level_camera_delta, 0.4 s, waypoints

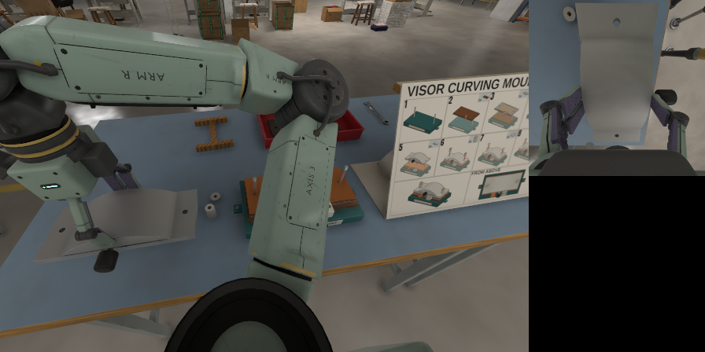R -252 300 186, 0 100 -1, 17 -1 -98, 100. Base. Head -10 48. Camera 1285, 0 74 67, 100 0 0

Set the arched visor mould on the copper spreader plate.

R587451531500500500488 B500500500
